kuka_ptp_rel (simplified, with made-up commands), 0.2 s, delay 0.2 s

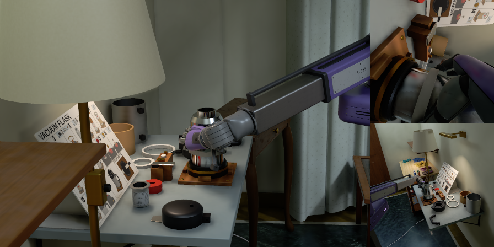R joints -74 77 252 -65 -99 37, 407 564 98, 28 -83 -48, 95 31 2, 93, tips 16 -16 118, 21 106 118, 3 123 117, -14 117 113, -33 107 95. Torso joints 706. Base. Camera -707 1891 694, 64 -71 -28, -75 -66 -4

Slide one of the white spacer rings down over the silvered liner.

PTP_REL {A1 0.07, A2 -1.06, A3 3.2, A4 0.12, A5 0.51, A6 0.94}
GRIP(92.5)
